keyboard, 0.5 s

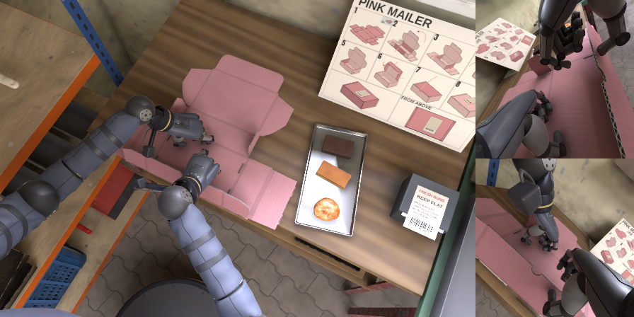R -150 925 324, 3 99 10, 30 -10 95, 26, tips 17 19 106, 16 76 107, 6 44 74, -10 40 66, -22 39 60. L -185 983 441, -2 100 1, -100 -2 -4, 24, tips 16 -20 107, 16 -75 106, 6 -43 75, -10 -40 66, -21 -39 60. Base. Camera 981, -5 93 37, 100 6 0

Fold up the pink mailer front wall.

R> d11 f16 w21 x2 L> z11 thumb 1 2 -1
